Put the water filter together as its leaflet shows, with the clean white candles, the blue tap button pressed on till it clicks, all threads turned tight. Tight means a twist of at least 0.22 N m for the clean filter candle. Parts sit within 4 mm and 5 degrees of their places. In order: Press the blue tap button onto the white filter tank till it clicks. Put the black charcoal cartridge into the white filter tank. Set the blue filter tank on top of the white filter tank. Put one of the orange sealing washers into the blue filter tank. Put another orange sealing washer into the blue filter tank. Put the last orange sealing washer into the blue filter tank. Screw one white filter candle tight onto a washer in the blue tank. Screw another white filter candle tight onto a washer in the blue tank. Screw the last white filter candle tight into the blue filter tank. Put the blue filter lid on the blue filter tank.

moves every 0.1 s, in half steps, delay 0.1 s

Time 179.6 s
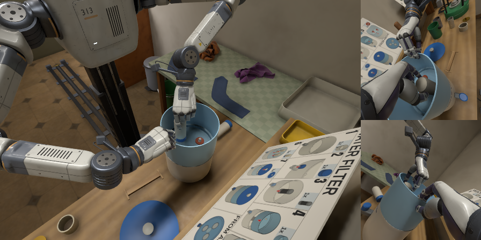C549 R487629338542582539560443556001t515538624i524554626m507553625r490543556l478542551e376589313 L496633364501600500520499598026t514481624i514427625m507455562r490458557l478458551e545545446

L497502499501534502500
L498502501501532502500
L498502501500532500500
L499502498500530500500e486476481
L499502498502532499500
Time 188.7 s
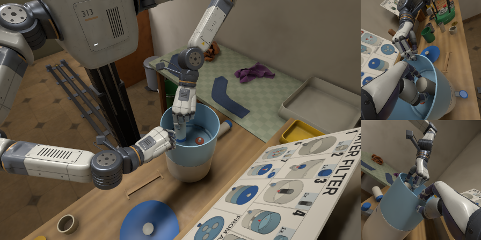C549 R487629338541582539560443556001t515538624i524554626m506553625r490543556l478542551e376590312 L496633364500600500525500597025t514482624i515428625m507455563r490458556l479458551e541536441

L500502500500512500500
L500502500500512500500
Rt503517493i497490496m499490494 L500502500500514500500
L500502500500514500500
L498502501501514502500
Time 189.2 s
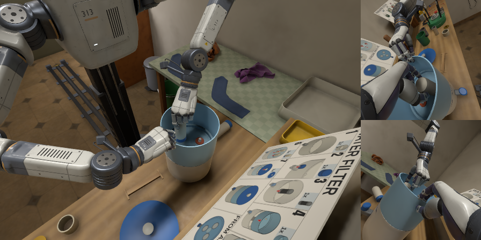C549 R487629338541582539560443556000t515538624i524554625m507553625r490543556l478542551e376590312 L496633364500600500537500593025t515482624i515428625m507455563r490458556l479458551e538530438

L500502500503512501500e479470473
L500502500502512499500e486480481
L499502503500514500500e492492491
L499502498500516500500e510516508
L498502497499522498500
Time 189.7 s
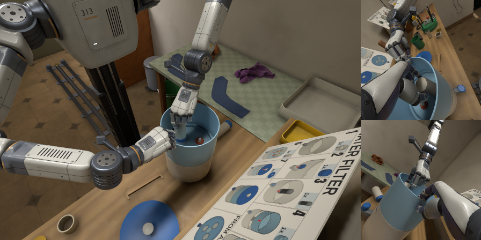C549 R487629338542582539560443556000t515538623i524553625m507553625r490543556l478542551e376590312 L496633363500600500548500588025t515482624i515428625m507455563r490458556l479458551e536527435

L500502500500530500500
L503502501501534502500e546606554
L501502502501536502500e529592539
L501502502500536500500e516576521
L500502500500548500500e510580508
